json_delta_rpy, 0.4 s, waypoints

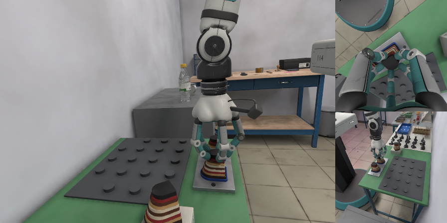R 415 36 70, 0 0 -100, 100 -1 0, 36, tips 0 -27 146, 25 -8 146, 15 21 146, -15 21 146, -25 -8 146. Base. Camera 417 496 303, 23 -94 -26, -97 -21 -9

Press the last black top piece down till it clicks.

{"arm": {"position": {"x": 0.1, "y": 0.0, "z": -0.3}, "grip": 0.28, "thumb": {"thumb_x": 0.0, "thumb_y": -2.4, "thumb_z": 0.0}, "index": {"index_x": 3.0, "index_y": -1.7, "index_z": 1.1}, "middle": {"middle_x": 2.8, "middle_y": 3.5, "middle_z": 1.1}, "ring": {"ring_x": -2.5, "ring_y": 3.1, "ring_z": 1.0}, "little": {"little_x": -3.4, "little_y": -0.9, "little_z": 1.0}}, "base": {"forward": -0.1, "left": 0.0, "turn_left": 0.0}}
